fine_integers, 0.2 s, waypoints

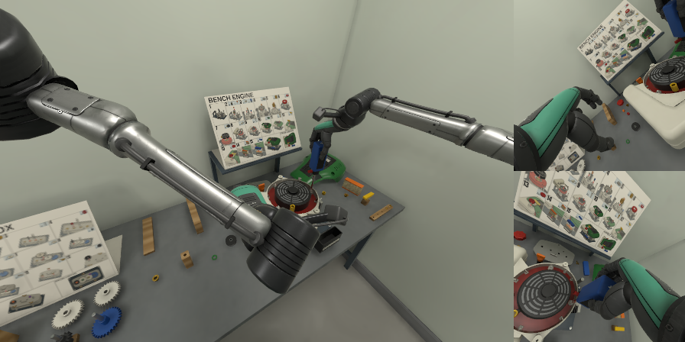R 628 -219 393, -1 0 -100, 97 23 -1, 35, tips 16 21 124, 22 71 126, 4 71 126, -12 70 122, -28 66 109. L 350 22 384, 31 16 -94, -88 -32 -34, 69, tips 15 -5 124, 24 -89 126, 6 -89 125, -10 -40 66, -21 -39 60. Base. Head 0 35. Camera 96 0 702, 80 0 -59, 0 -100 0
62782,-21882,39260,-19440,-24631,93,3526,1595,2080,12437,2208,7091,12555,430,7121,12558,-1175,6967,12152,-2755,6620,10893,34974,2248,38376,-23148,16132,-2347,6906,1541,-463,12440,2377,-8862,12571,592,-8878,12497,-960,-3994,6593,-2114,-3900,5961,0,0,0,11,6195

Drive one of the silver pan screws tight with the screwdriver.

62755,-21861,39388,-19454,-24650,71,2113,1921,6883,10227,2027,4259,11531,414,5630,12034,-1069,6022,11900,-2746,6606,10890,34932,2275,38394,-23148,16128,-2354,6882,1548,-433,12441,2372,-8842,12571,684,-8927,12590,-964,-4047,6568,-2093,-3893,5965,1,-53,-10,25,6188
